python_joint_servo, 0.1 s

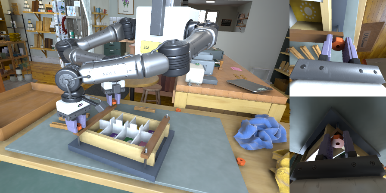R joints 70 26 -91 116 -110 90 28, 394 -44 120, 0 0 -100, -89 46 0, 26. L joints 80 5 -96 57 86 -79 -33, 624 -6 120, 0 -1 -100, 100 6 0, 26. Torso joints 547. Base. Camera 935 442 454, -79 -47 -39, -53 85 6
right.servo_j([1.225, 0.450, -1.585, 2.033, -1.921, 1.565, 0.494])
right.gripper.move(0.026)
left.servo_j([1.401, 0.080, -1.680, 0.997, 1.500, -1.374, -0.578])
left.gripper.move(0.026)
torso.move(0.547)
base.move(0.000, 0.000, 0.000)

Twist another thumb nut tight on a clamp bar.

right.servo_j([1.182, 0.454, -1.537, 2.037, -1.947, 1.596, 0.931])
right.gripper.move(0.017)
left.servo_j([1.401, 0.090, -1.682, 1.015, 1.488, -1.376, -1.022])
left.gripper.move(0.017)
